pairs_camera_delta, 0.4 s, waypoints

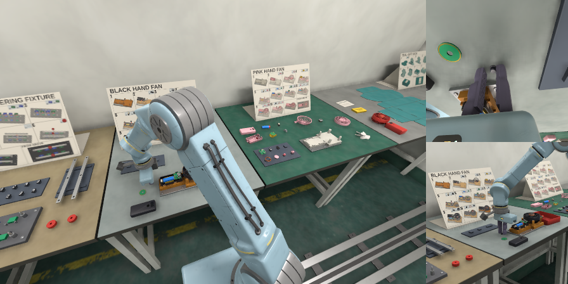R -261 150 692, 0 75 66, -32 -63 71, 16. Base. Camera 584, 0 -75 -66

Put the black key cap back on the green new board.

position x=+1 y=+1 z=-2 grip=-10 | base forward=+0 left=+0 turn_left=+0.0
